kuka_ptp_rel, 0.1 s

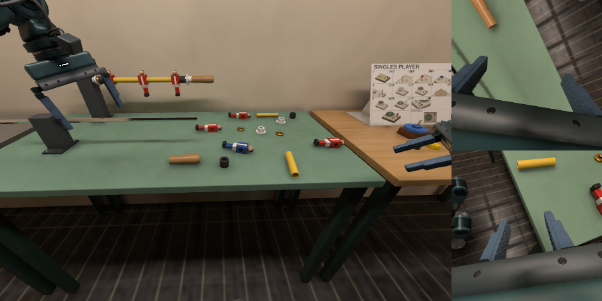R joints 119 72 -121 67 -30 82 -101, 499 -421 121, 25 74 -62, 96 -11 25, 51. L joints 137 50 -125 71 -53 96 -109, 499 350 220, 5 -21 -98, -80 58 -17, 110. Torso joints 245. Base. Head 4 33. Camera 117 5 373, 84 5 -55, 7 -100 0

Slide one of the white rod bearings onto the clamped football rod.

R: PTP_REL {A1 -0.16, A2 -0.21, A3 -0.02, A4 -0.22, A5 0.11, A6 -0.01, A7 -0.07}
L: PTP_REL {A1 -0.21, A2 -0.14, A3 -0.01, A4 -0.29, A5 0.04, A6 -0.02, A7 -0.16}
SET_base({forward 17.2, left 8.0, turn_left 0.24})
